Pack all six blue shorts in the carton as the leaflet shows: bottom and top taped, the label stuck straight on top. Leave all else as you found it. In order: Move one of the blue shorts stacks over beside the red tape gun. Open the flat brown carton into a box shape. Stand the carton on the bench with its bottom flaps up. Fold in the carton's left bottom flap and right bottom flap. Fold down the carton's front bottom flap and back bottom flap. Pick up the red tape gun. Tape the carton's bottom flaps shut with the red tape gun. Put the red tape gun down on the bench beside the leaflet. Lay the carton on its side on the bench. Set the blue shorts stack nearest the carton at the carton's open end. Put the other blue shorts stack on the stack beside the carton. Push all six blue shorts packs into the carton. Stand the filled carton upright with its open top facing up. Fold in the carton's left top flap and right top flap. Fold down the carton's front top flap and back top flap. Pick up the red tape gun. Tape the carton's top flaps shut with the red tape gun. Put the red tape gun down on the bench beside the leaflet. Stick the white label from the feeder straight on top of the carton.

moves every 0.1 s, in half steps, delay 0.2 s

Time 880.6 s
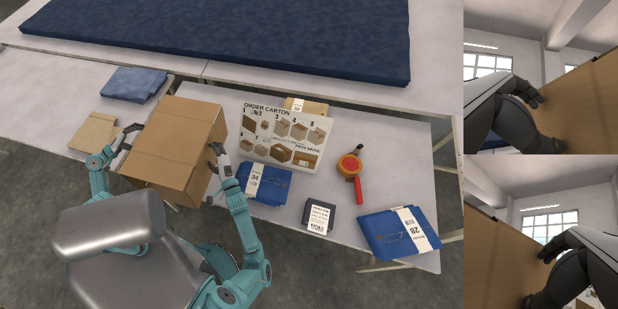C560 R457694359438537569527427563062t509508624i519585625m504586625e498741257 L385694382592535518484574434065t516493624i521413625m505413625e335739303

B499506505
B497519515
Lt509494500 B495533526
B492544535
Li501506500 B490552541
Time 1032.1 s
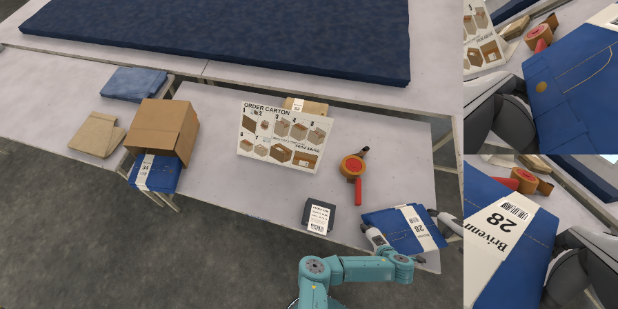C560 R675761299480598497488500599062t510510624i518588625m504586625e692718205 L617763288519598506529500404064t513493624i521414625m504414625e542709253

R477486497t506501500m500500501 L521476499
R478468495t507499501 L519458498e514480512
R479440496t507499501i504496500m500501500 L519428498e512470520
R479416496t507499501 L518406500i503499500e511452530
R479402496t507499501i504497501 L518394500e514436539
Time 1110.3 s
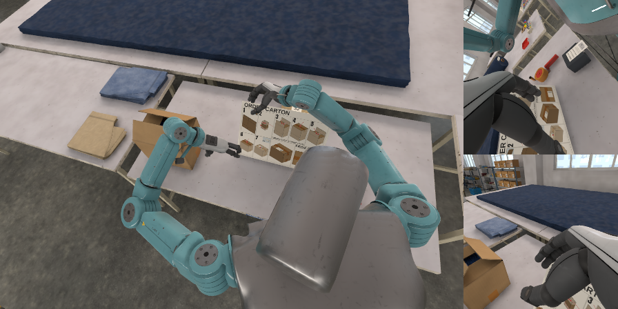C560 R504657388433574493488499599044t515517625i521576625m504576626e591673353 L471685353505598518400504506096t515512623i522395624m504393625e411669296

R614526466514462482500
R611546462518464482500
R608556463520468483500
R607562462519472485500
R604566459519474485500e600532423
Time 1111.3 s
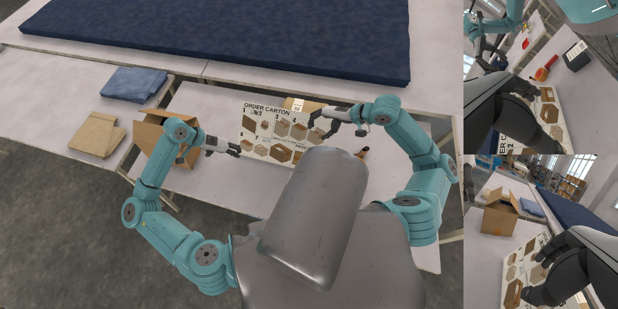C560 R561679368467594492434483573044t515517625i521576625m504576626e642680326 L471685353505598518400504506096t515512623i522395624m504393625e411669296

R572556465518482482500e519540413
R572556465517482484500e491570417
R578564461518482482500e484570402
R586576454520480479500e481560387
R589584453521478477500
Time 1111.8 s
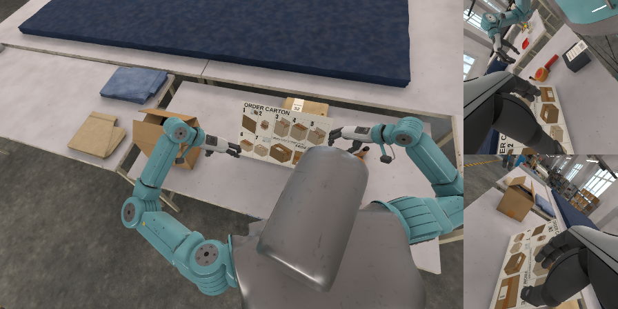C560 R582694358480598505421481558044t515517625i521576625m504576626e653686301 L471685353505598518400504506096t515512623i522395624m504393625e411669296

R586588454520478474500
R583596457520478474500
R574602459518478478500
R566608464515480479500
R556614470513484480500
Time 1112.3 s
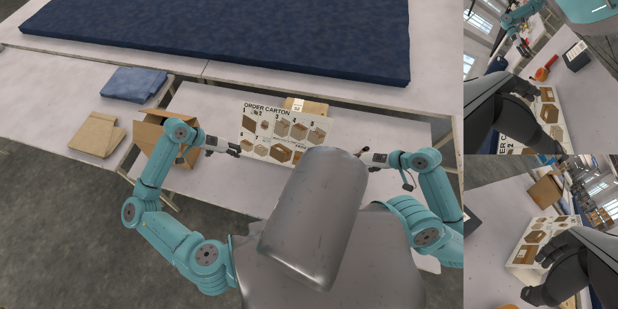C560 R605717347498597522408489538044t515517625i521576625m504576626e646698270 L471685353505598518400504506096t515512623i522395624m504393625e411669296

R541616476510486485500
R530612481508488488500
R519588489
R509558496503498495500
R503530499
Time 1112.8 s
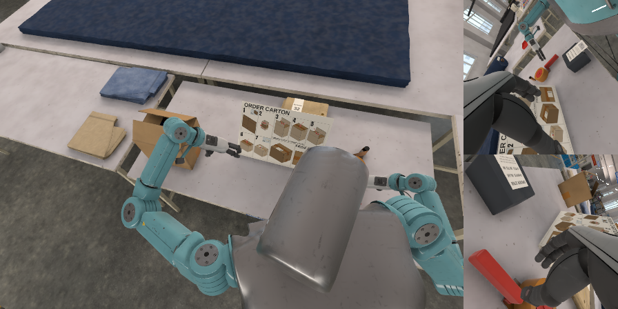C560 R617747341507594532403499525044t515517625i521576625m504576626e637701253 L471685353505598518400504506096t515512623i522395624m504393625e411669296

hold
hold
hold
hold
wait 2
R500498500
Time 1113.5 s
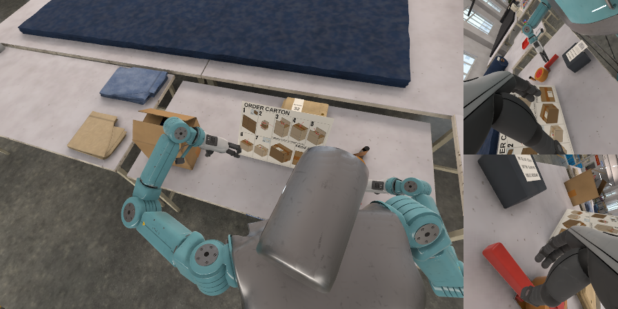C560 R618752341509594533403500524044t515517625i521576625m504576626e635702252 L471685353505598518400504506096t515512623i522395624m504393625e411669296

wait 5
R500502500
R502508501
R501518503
R501532507e488514510
R503542508e487518513
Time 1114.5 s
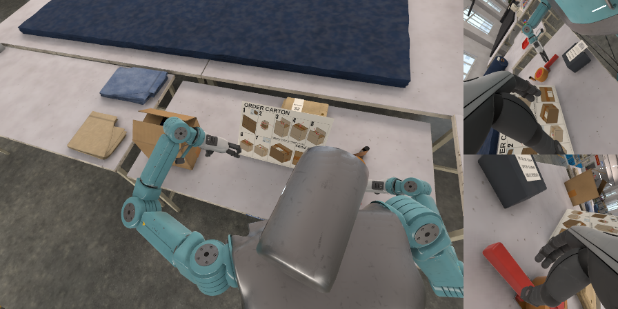C560 R618753341509594533403500524044t515517625i521576625m504576626e635702252 L471685353505598518400504506096t515512623i522395624m504393625e411669296

R503542508
R502538505
R501524503
R500512500
R500504500
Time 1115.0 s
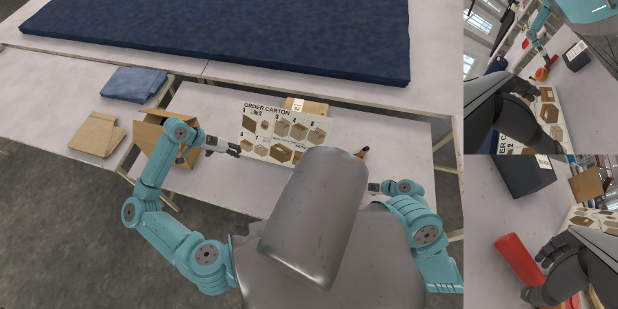C560 R618763343509594533403500524044t515517625i521576625m504576626e632706255 L471685353505598518400504506096t515512623i522395624m504393625e411669296

hold
hold
Rt500505500i500497500m500496500
Rt500507500i500495500m500495500
Ri500495500m500495500
Rt500505500i500495500m500495500
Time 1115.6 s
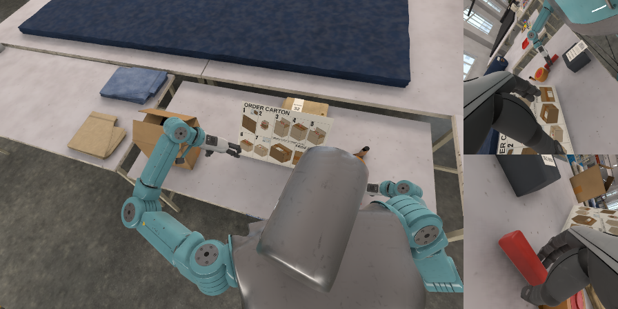C560 R618764343509594533403500524038t515521625i521574625m504573626e632706255 L471685353505598518400504506096t515512623i522395624m504393625e411669296

Rt500505500i500495500m500495500
Rt500505500i500495500m500495500
Rt500505500i500495500m500494500
Rt500505500i500495500m500494500
Rt500505500i500495500m500499500
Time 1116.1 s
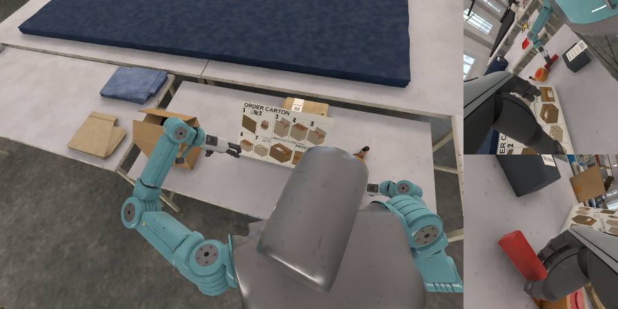C560 R618764343509594533403500524023t516528625i521566625m504566626e632706255 L471685353505598518400504506096t515512623i522395624m504393625e411669296

Rt499500500i500495500
Rt500505498i500498499m500497498
Rt501511497i500494498m500494498
Rt502517495i500492497m500493498
Rt502518495i500490497
hold
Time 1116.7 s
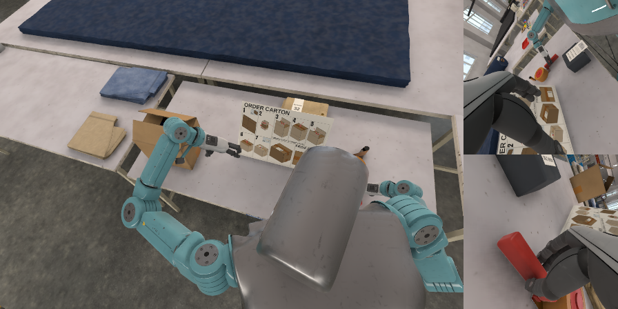C560 R619764343509594533403500524018t515530625i521563625m504563625e632706255 L471685353505598518400504506096t515512623i522395624m504393625e411669296

hold
Rt501516495
hold
R500496500
R499492502
R501480503
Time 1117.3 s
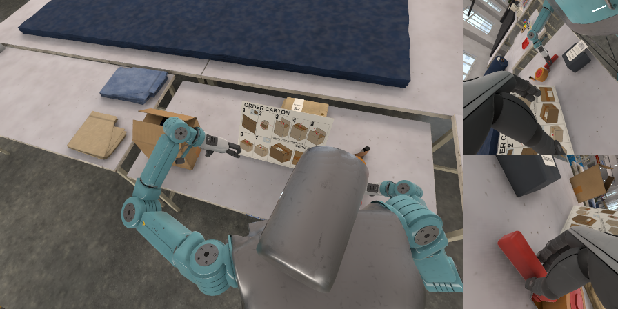C560 R618764343509594533403500524017t516531625i522563625m504563626e632706255 L471685353505598518400504506096t515512623i522395624m504393625e411669296

R502468505
R502454510
R502440514m501492496
R505432521
R507430526
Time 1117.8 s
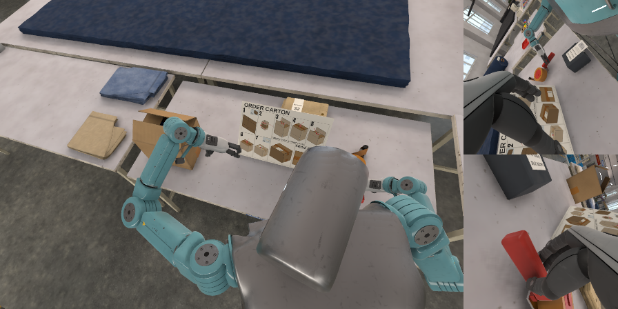C560 R619754345509594533403501524017t515532624i522563626m504565627e636704256 L471685353505598518400504506096t515512623i522395624m504393625e411669296

R508428533
R508430538
R510434543e525492548
R512438547t504515496m500489496
R513442549
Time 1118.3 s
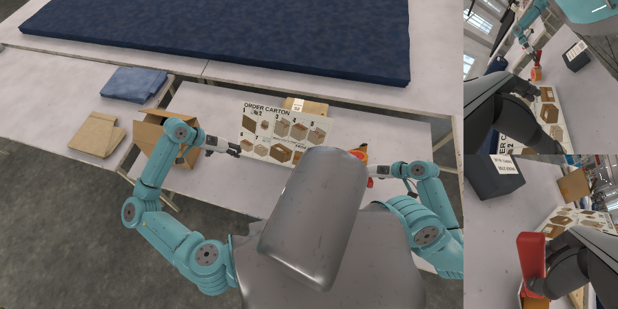C560 R621738352509594533403501524017t514532624i522563625m505565627e642700263 L471685353505598518400504506096t515512623i522395624m504393625e411669296

R513446554
R514450556
R514454561
R516460562502500501500
R515466559
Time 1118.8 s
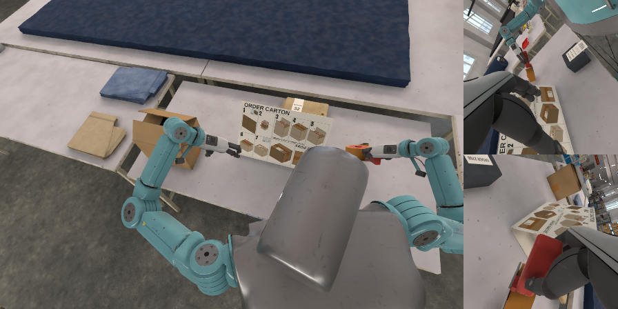C560 R624723367509594533403501524017t516530625i522562625m505564626e649696279 L471685353505598518400504506096t515512623i522395624m504393625e411669296

R510474546
R507482530
R504490513
hold
hold
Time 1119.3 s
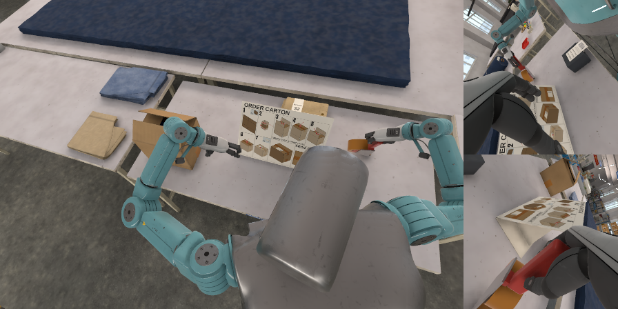C560 R627717379508594533403500524017t517530625i522562625m505563626e653689292 L471685353505598518400504506096t515512623i522395624m504393625e411669296

hold
R500490509497500501500t501520493i499489496m500491495
R503480520492500503500t502530487i498483493m500487493
R508464538484500505500t502533485i498481492m500486493
R510452552476498508500t502534485i499480492
R513448554474500507500i500479491m500486493
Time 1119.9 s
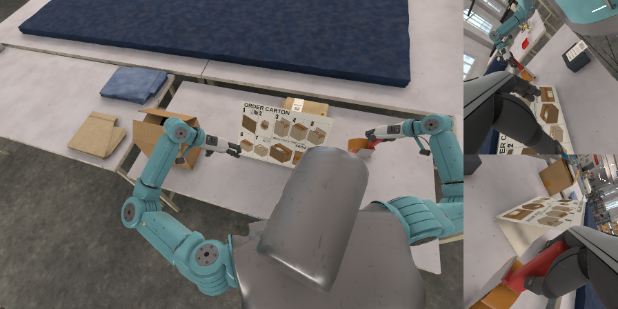C560 R628715381508595530403500524016t518531625i521562625m505563626e654687296 L471685353505598518400504506096t515512623i522395624m504393625e411669296

R516454548478502504500e483452583
R513458545482502504500e471466579
R509464536487500504500e469476570
R503474526489500504500e473484554
R502484514495500502500e484490528
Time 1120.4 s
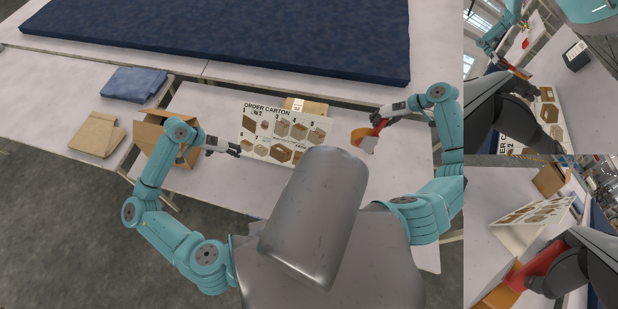C560 R631704393502600508403500524016t518531625i522562625m504563625e651673318 L471685353505598518400504506096t515512623i522395624m504393625e411669296

R500492504e495496511
Rt501533486i498479492e501498503
hold
hold
hold
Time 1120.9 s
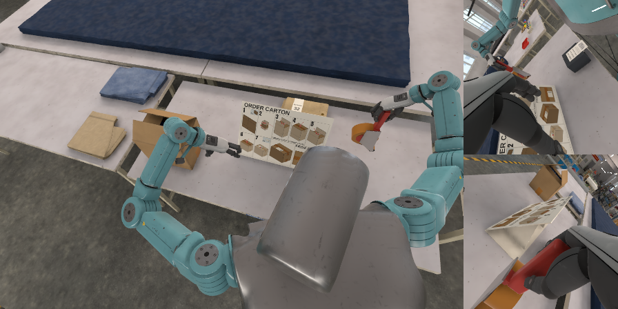C560 R632701396501600503403500524016t518531625i523562625m504562625e647671325 L471685353505598518400504506096t515512623i522395624m504393625e411669296

hold
R500496500500500500500
R501498494t500534485
R502498483
R507496463
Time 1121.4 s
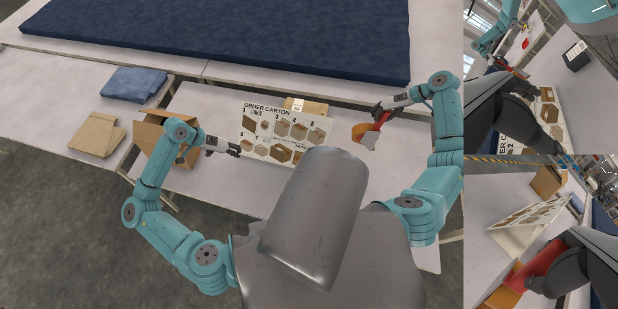C560 R632701396501600503403500524016t518531625i523561625m504562625e647671325 L471685353505598518400504506096t515512623i522395624m504393625e411669296

R512496446
R516498434
R515496431
R511496434e533486431
R509496437e518508442
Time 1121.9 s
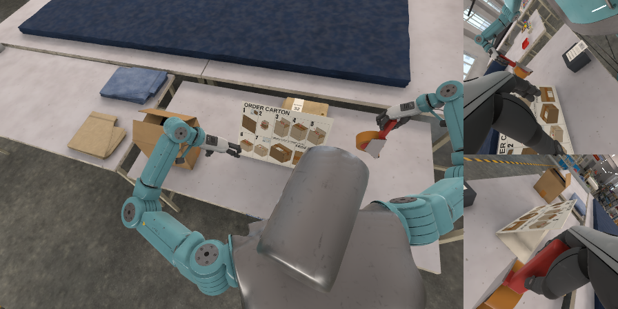C560 R635701382501600503403500524016t517531625i523561625m504562625e657668309 L471685353505598518400504506096t515512623i522395624m504393625e411669296

R512498446e507524454
R511498461e503522468
R506498476
R502496487
hold
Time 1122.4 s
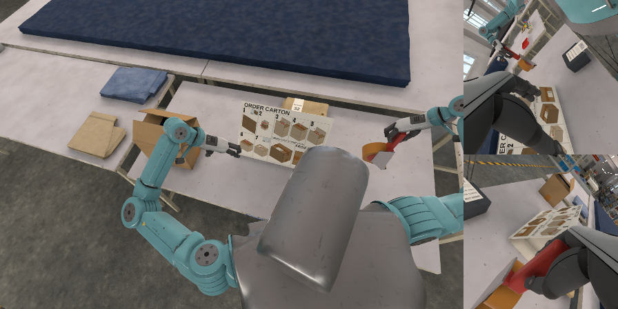C560 R637701370501600503403500524016t517531625i523561625m504562625e660672299 L471685353505598518400504506096t515512623i522395624m504393625e411669296

hold
hold
hold
R500490500e496500503 L500492500e504498502
R500476500e493494505 L501478498e508492502
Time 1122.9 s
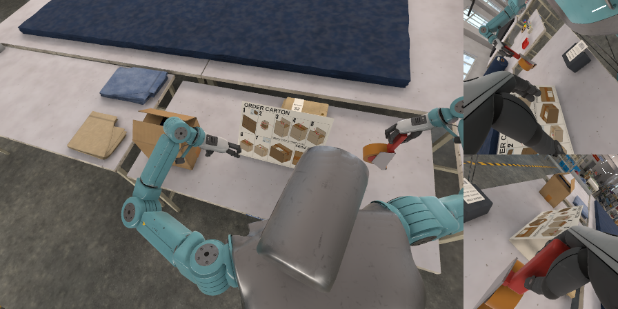C560 R637701369501600503403500524016t517531625i523561625m504562625e660673298 L471685353505598518400504506096t515512623i522395624m504393625e411669296

R500462500e492482507 L499464497e513480502
R501450498e492472507 L498452499e513470502
R501446498e495466506 L500448500e513464502
R498450499e496462504 L500454500e511464501
R497454501e496462503 L500458500e510466498
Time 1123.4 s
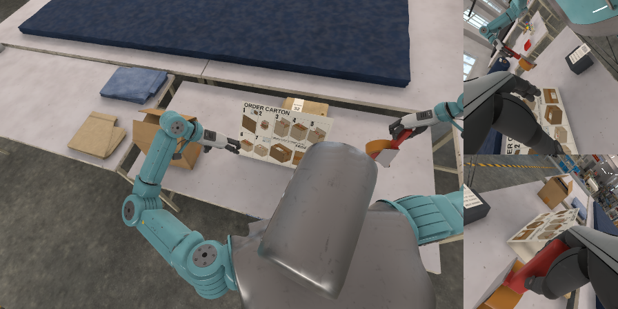C560 R637693369501600503403500524016t517531625i523561625m504562625e658670300 L471676353505598518400504506096t515512623i522395624m504393625e413665296

R500454500e496462503 L500458500e510464498
R500456500e496462503 L498460499e508464497
R500458500e496462503 L498460499e508464497
R500460500t500533485i497479490m501485493e495464502 L500462500e510466498
R500470500e494468499 L500472500e509472496
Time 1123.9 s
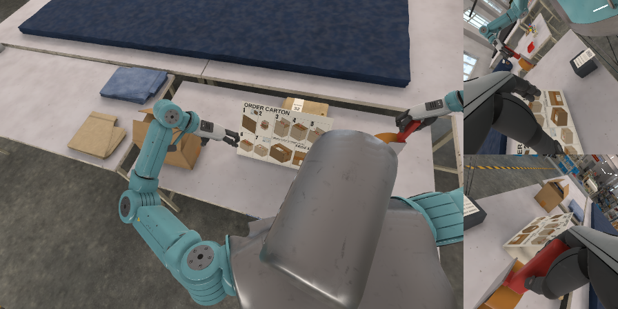C560 R637681369501600503403500524016t517531625i523561625m504562625e657659300 L471664353505598518400504506096t515512623i522395624m504393625e416655297

Re496486500 Le506488496
hold
R497496501i497481492m501486494 L499500502
hold
hold
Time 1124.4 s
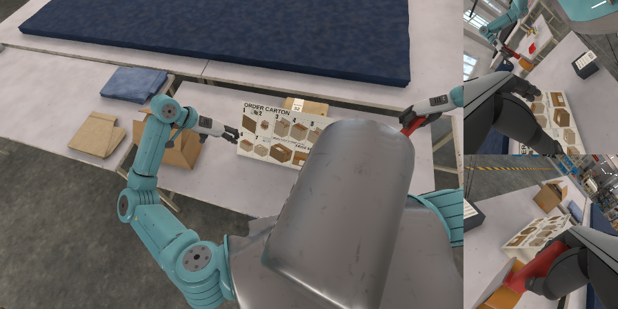C560 R637677369501600503403500524016t516530625i523560625m505562625e656654301 L471660353505598518400504506096t515512623i522395624m504393625e418650296

R501496498
B500502500
B502506499
B504512497
B506519495
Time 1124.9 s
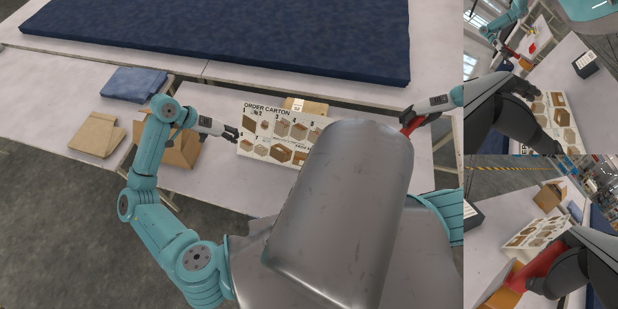C560 R637676369501600503403500524016t515531625i520561625m506563626e655654301 L470660353504598518400503506096t515512623i522395624m504393625e417650296

B508525494
B510531493
B511536492
B513541490
B515546489
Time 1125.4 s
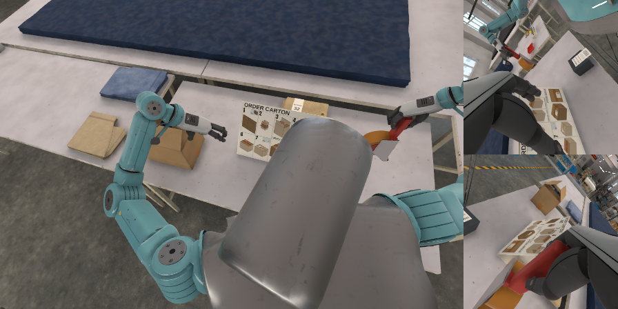C560 R624676368501600503404500526016t515531625i520561625m506563626e640654299 L457660356505598518400503508096t515512623i522395624m504393625e402650301

B516550488
B517554488
Rt503534485 B518558487
B519561486
B520563485
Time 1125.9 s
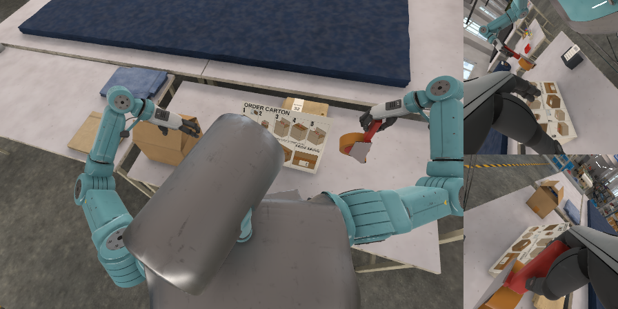C560 R599676367501600503405500531016t515531625i520561625m506563626e612654298 L431660363506598518401503513096t515512623i522395624m504393625e374650310

B521565485
B522566484
B522567484
B521567484
B521566485
